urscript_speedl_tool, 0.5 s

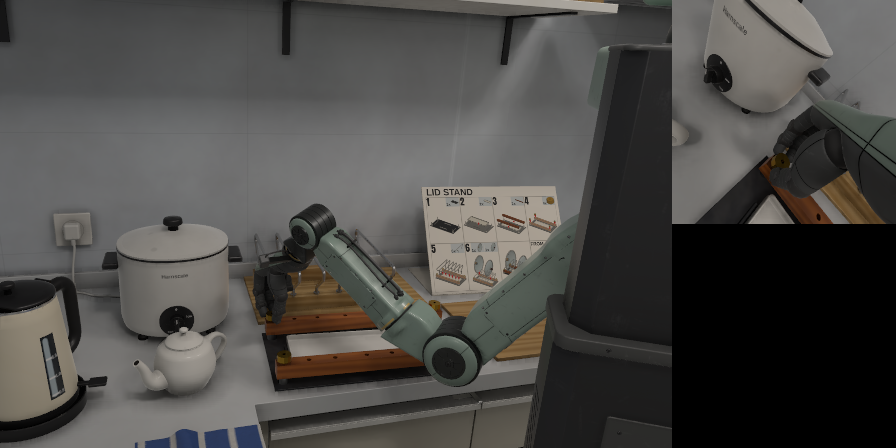R -112 548 1084, 0 100 1, -55 -1 84, 19, tips 20 37 148, 31 75 150, 7 75 150, -13 51 67. Base. Camera 619, 1 30 95, 100 -5 0

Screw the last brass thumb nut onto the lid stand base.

speedl(in_tool([0.000, 0.000, 0.000, 0.00, 0.00, 0.00]), a=5)
rq_move(172)
set_thumb([0.000, -0.020, 0.002])
set_index([-0.001, 0.023, -0.001])
set_middle([0.001, 0.017, 0.001])
set_ring([0.000, -0.005, 0.014])
set_base([0.000, 0.000, 0.000])
